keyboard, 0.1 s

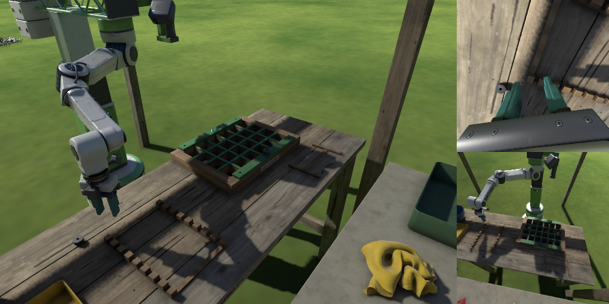R -384 632 690, 0 100 1, 99 0 -17, 40. Base. Camera 748, -1 53 85, 100 2 0

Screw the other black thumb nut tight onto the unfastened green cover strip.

B -3 -15 0.0
